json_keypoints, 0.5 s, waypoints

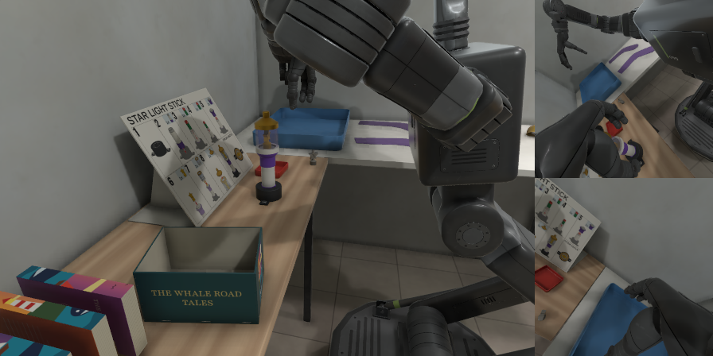R 374 -403 334, 0 0 -100, 100 0 0, 96, tips 15 -12 123, 21 106 124, 4 106 125, -13 107 122, -28 104 102. L 344 101 287, 1 -1 -100, 15 99 -1, 60, tips 15 -9 124, 23 -84 125, 6 -84 125, -10 -41 66, -22 -39 59. Base. Camera 198 812 415, 28 -88 -39, -96 -29 -3
{"right": {"points": [374.7, -402.9, 454.3, 316.4, -402.6, 334.4, 432.4, -402.7, 334.2], "thumb": [15.0, -12.0, 123.1], "index": [21.1, 105.6, 124.2], "middle": [4.0, 106.3, 125.3], "ring": [-12.5, 106.7, 121.6], "little": [-28.1, 104.4, 102.2]}, "left": {"points": [343.3, 102.0, 406.7, 350.1, 140.7, 286.5, 337.8, 61.8, 287.0], "thumb": [14.7, -9.1, 123.9], "index": [23.4, -83.9, 125.3], "middle": [6.0, -83.9, 124.9], "ring": [-9.6, -40.5, 65.9], "little": [-21.6, -39.4, 59.4]}, "base": [0.0, 0.0, 0.000]}

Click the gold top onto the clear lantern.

{"right": {"points": [374.4, -402.3, 454.5, 316.1, -402.0, 334.7, 432.1, -402.2, 334.3]}, "left": {"points": [310.1, 130.8, 406.5, 316.1, 169.7, 286.4, 303.8, 91.1, 286.7], "thumb": [15.0, -8.8, 124.0], "index": [23.3, -83.9, 125.4], "middle": [5.9, -84.0, 124.9], "little": [-21.4, -39.4, 59.2]}, "base": [0.0, -0.1, 0.000]}
